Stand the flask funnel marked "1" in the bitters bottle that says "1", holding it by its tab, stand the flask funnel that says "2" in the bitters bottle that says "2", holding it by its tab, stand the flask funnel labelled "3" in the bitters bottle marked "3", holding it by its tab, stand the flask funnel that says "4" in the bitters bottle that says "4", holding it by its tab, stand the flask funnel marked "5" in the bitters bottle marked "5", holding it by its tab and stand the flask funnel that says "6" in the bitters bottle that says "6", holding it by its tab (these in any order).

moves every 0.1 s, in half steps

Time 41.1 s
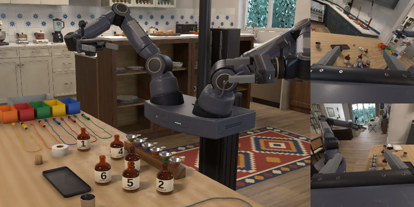C513 R450531636573507432431501427110e455496730 L556539536401508512509469595110e639513600

R501500502 L501498502500500500460
L488512507500496494460
L469530515499490485460
L454544525498486477500
L445554531496482472460
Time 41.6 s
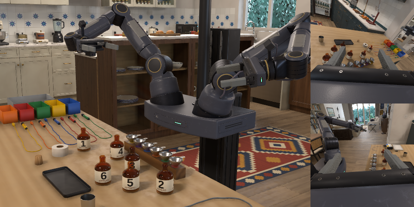C513 R450531636573507432431501427110e455496730 L548546540402520504498469595076e637508603

L441558532495480470460
R501498502 L440562533497478467460
L443560531497478469472
L443558531497480469500
L443558529497480469500
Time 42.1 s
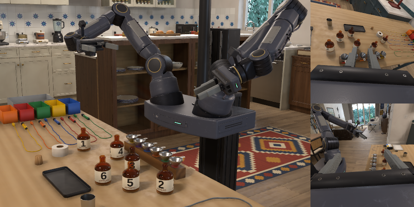C513 R450531636573507432431501427110e455496730 L532563548413547485472477593026e626495609

L441560532497480469500
L445560531497480469500
L445558531497480469500
L455550527497482474500
L468536522498486482500
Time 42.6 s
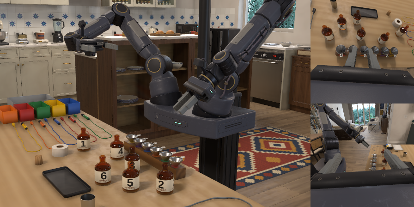C513 R450531636573507432431501427110e455496730 L519576555430566472453488588026e612486600

L478526515499490485500
L480524514500492487500e450484469
L480522514498492488500
L481518511498492490500
L484516510499494492500e455490480
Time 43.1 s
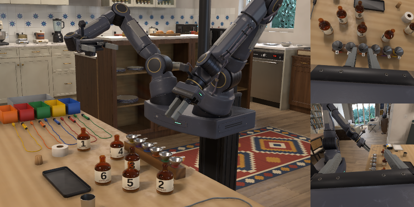C513 R450531636573507432431501427110e455496730 L513583558442573465444496583026e599482592

L486512509499496492500e470500475
L486512509499496492500e481508464
L486512509499496492500e487516458
L493510509e493514469
L500504506499498498500
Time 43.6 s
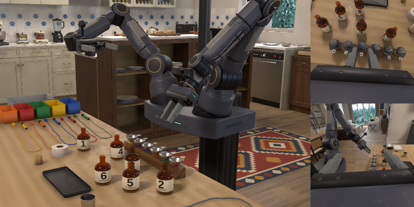C513 R450531636573507432431501427110e455496730 L510587560448576462441500581026e594485583

hold
hold
hold
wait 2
L503498501
hold
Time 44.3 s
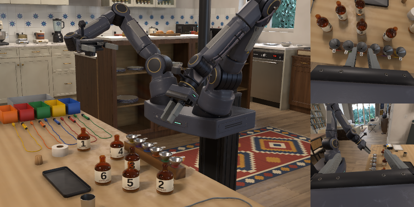C513 R450531636573507432431501427110e455496730 L510587560448576462441500581026e594484583

hold
L503524501
L501552502
L500576500
L497582499500498500500
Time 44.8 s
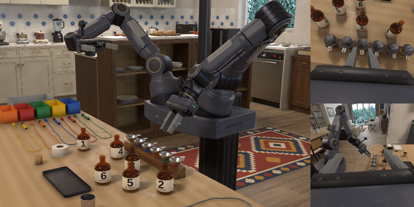C513 R450531636573507432431501427110e455496730 L510599560448577462441500581026e596500564

L495570498
L492550496e496600437
L492534496e502580459
L495524498e501558474
L499512498
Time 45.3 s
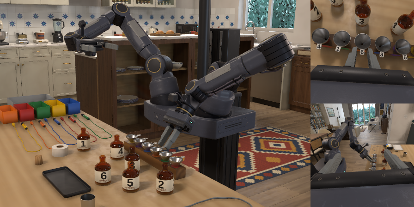C513 R450531636573507432431501427110e455496730 L508610559448577462441500580026e595525547

hold
hold
L501498502
L501500502500500500484
hold
hold
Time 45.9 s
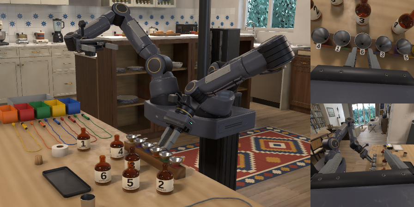C513 R450531636573507432431501427110e455496730 L508610559449577462440500580026e595526547

hold
hold
hold
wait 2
L500484500e510498503
L500468500e517490511
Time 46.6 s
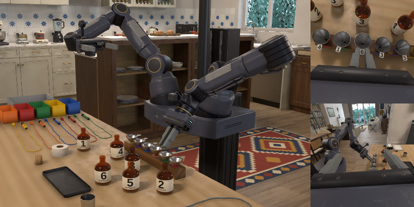C513 R450531636573507432431501427110e455496730 L507608559449577462440500580012e596526547

L503452501e518460525
L500440500e514426544
L490430489500504500500e509404560
L477424477500506500500e502402570
L458432460500508500500
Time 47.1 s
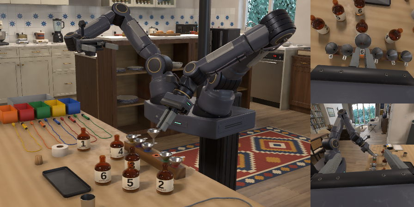C513 R450531636573507432431501427110e455496730 L504591556448577463443500582012e599506560

L445452450500512500500
L435470439500512500500
L434484435500512500500
L434492435500510500500e473558444
L440496441498510501500e473566444
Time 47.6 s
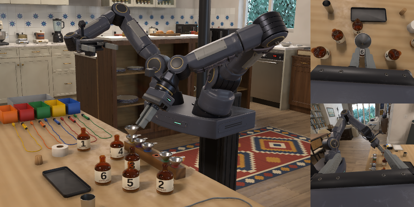C513 R450531636573507432431501427110e455496730 L488586541445577468451500587012e592508555

L447500449e474564452
L460500461498504501500e478556463
L480498480e490534478
hold
L501498502500500500500
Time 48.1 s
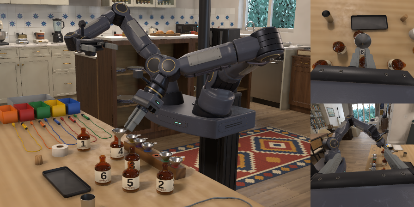C513 R450531636573507432431501427110e455496730 L479586532444577470454501589012e588519547

hold
hold
L483500483
L464500466
L453502458e463548473
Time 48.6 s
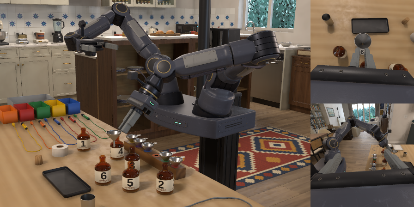C513 R450531636573507432431501427110e455496730 L475586528444577470454501589012e584522545

L456504461e464558473
L467512469e475554477
L480518480e479548482
L491522493e491536488
L497524499
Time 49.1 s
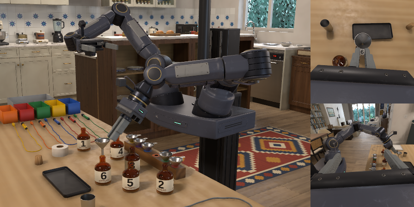C513 R450531636573507432431501427110e455496730 L467591521444577470454501589012e578535540

L503524501
L503522501
L503524501
L501524502
L501514502
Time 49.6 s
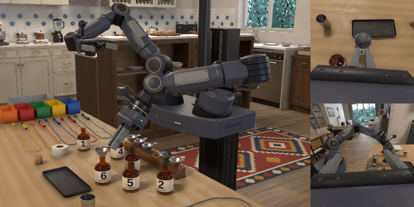C513 R450531636573507432431501427110e455496730 L467598521444577470454501589012e578539539

hold
hold
L503498501500500500514
hold
hold
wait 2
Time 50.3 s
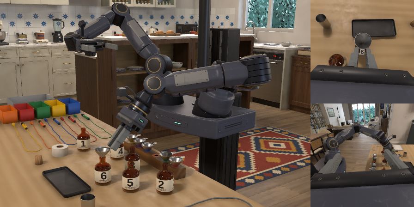C513 R450531636573507432431501427110e455496730 L467598521444577470454501589024e578539539

hold
hold
hold
R512514485509510507460 L516476509
R522532466517520517460 L533452514
R530538459520524520460 L555434510
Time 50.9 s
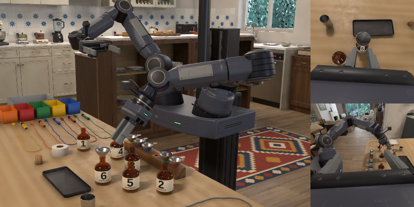C513 R452534632567515428427502432110e459492729 L470593523444577470454501589026e581536540

R527540458521526518500 L566428499499498503500
R527540458521528516460 L577440483499496503500
R527542458521530516460 L584456467499494503500
R529542457520530514460 L590468454497494503500
R529544457519532512468 L595476450498492505500
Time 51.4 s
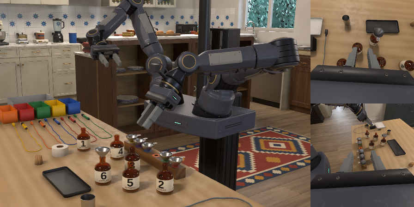C513 R459546620544538418412501453044e471483724 L491579517443575467451501587026e601527548

R531546457519534510500 L595482450498492505500
R531546457520534508500 L594486449498492505500
R531546457519534506500 L594488449496490506500
R534546458517534505500 L594490449496490506500
R534546460514536503500 L590490450497492503500
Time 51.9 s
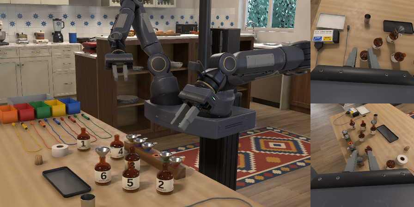C513 R468560607512556418401500485026e471482720 L518575501442571460443500582026e621530559

R534546460513536502500 L592490449497492503500
R535546462513536502500e451512424 L592488449498490505500
R536548464513538500500 L594488449498490505500
R536548465512536498500 L591488452497494503500
R535550468510538498500 L589490453497494503500
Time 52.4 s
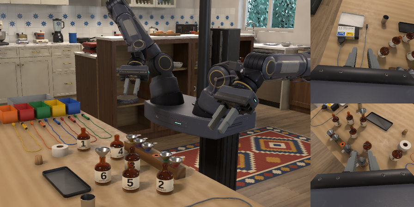C513 R477573597486565425402501519026e456487699 L543572487443568454437500578026e632538568

R536550470508538499500 L577490459497494503500
R537550472508538497500 L559492470
R535550472506538498500 L533494486
R534550477504538501500
R534548481503538501500 L499496503
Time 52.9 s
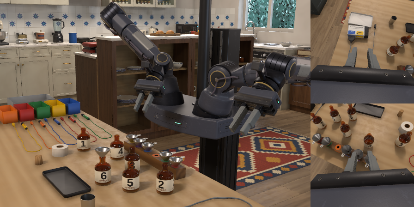C513 R487587589463569438414500551026e455498663 L553571482443567452436500577026e636542570

R534548481500538500500 L499496503
R530544483497536499500
R527540486498534501500
R519524493498520501500
R506506500
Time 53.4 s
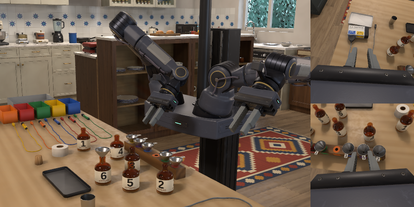C513 R494596585448569449430500572026e467508640 L553571481443567452436500577026e636542570

hold
R499498503500500500500
hold
hold
R501498504
R501496504 L499498504
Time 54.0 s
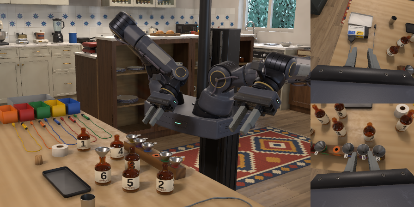C513 R493596585448569449430500572026e467508640 L553571481443567452436500577026e636542570

hold
hold
hold
R499516504
R497536503
R496548501
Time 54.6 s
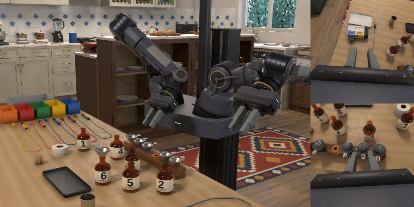C513 R493600585448569449430500572026e467510638 L553571482443567452436500577026e636542570

R495546498
R495538498
R495526498
R493520498
R496516499
